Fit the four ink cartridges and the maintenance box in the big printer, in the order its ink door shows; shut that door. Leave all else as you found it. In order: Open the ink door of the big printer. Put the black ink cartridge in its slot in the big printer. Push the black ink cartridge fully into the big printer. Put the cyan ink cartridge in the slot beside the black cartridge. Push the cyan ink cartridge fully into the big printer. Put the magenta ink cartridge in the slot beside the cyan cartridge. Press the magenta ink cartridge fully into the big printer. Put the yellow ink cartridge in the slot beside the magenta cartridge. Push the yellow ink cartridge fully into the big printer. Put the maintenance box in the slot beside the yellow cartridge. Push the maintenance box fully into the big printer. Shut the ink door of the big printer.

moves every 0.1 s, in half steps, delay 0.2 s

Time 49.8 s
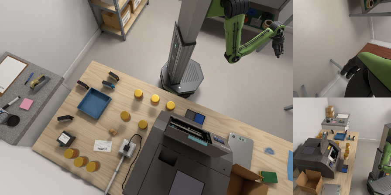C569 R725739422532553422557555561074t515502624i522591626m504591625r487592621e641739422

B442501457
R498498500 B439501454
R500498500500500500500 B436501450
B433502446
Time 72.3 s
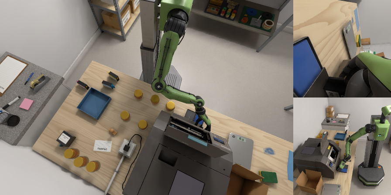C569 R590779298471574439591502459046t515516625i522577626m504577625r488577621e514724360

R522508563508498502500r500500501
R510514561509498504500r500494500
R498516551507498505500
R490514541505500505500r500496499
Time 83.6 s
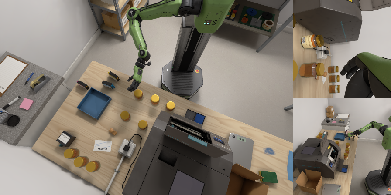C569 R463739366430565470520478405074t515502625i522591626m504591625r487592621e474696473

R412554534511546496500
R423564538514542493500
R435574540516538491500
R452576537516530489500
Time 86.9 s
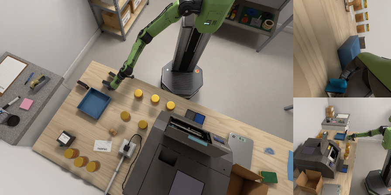C569 R420785386437574524465500406022t516529624i521566625m504565625r487564622e491726459

R498444500498500508500i499481494m501489497r500495498
R501420496496498511500t500528489
R510408490495494513500t499528489
R532410472493482513500
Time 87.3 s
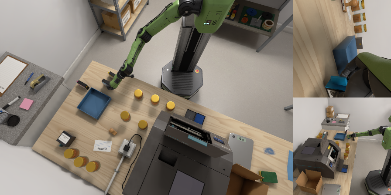C569 R420777386434571523465498406021t518530624i521566625m504565625r487563621e487721464

R556420454489468512500
R574436445490458510500
R586452446491454506500
R597462452491452504500
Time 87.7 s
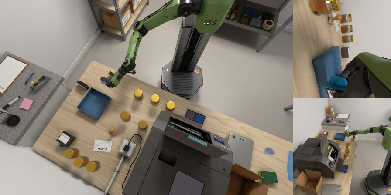C569 R428759378425566506483489402021t517530624i521566625m504565625r487563621e481713470

R602468457491454502500
R607472466494456501500t498528489m500491496
R611476475494456499500
R611478483495456497500
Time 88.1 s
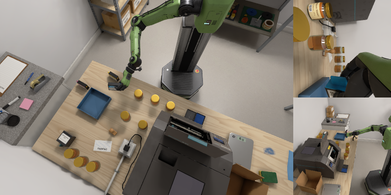C569 R446751367425563479513483402021t517530624i521566625m504565625r487563621e479709473

R612480491496458497500
R612482500497460495500
R613484506497460493500t497528489r501496499
R614484512497460493500
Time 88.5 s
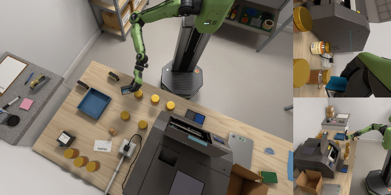C569 R474746362438562452546479414021t517529624i521566625m503565625r487563621e476702476

R613484518497462493500
R609484524500462492500
R608484530500462492500
R605484535500464492500
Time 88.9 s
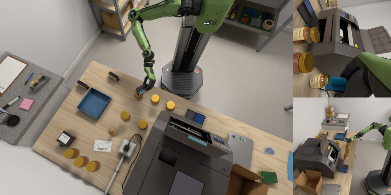C569 R499742365458564436568475431021t516529624i521565625m503565625r488564622e475697477

R600484540500466490500
R588486540502470490500
R574486537502474492500
R559488530502480492500
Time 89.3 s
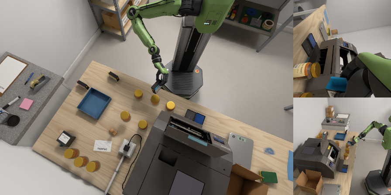C569 R522739372481566427582470451021t516529624i521565625m503565625r488564622e473693478

R544490525501484494500
R524494515
hold
hold
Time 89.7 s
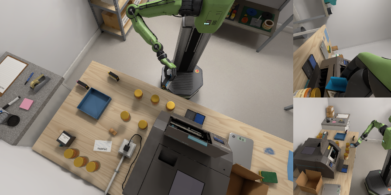C569 R535737379494567426586466462021t516529624i521565625m503565625r488564622e473691477

hold
B501500502
B505500509
Rt497529489 B511500520
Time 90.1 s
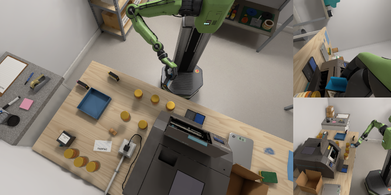C569 R535737378494567426586466462021t516529624i521565625m503565625r488564622e473690477

B518500531
B523501541
R503500496 B528501550
B532502557
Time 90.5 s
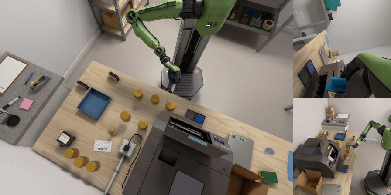C569 R542737369499567426589466468021t514528624i521565625m503565625r488564622e473691466

R502500500500498500500 B536502564
R502500498 B539502570
B542503574
B544503578
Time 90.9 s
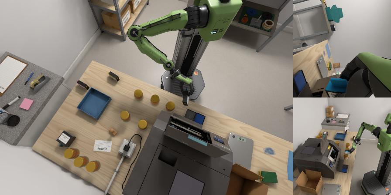C569 R564737346513567427593466486021t514528624i521564625m503565625r488564622e478690431

B545503579
B545503579
B544503579
B542503576
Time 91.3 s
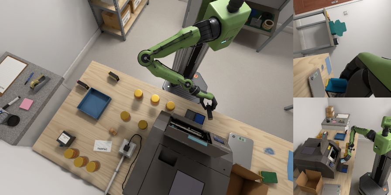C569 R598737323530567433594466508021t514528624i521564625m503565625r488564622e494690386

Rt500530489i500484495m501491497r500494498 B540503572
B537503566
B533502559
B529502550
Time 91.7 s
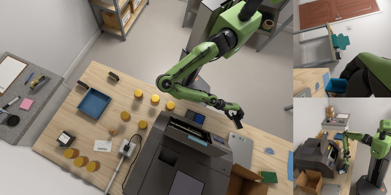C569 R640737308546568442589466531021t514528624i521564625m504564625r487564622e527690338

B524502542
B519501533
B513501522
R498498502t501530488m501492497 B507501512
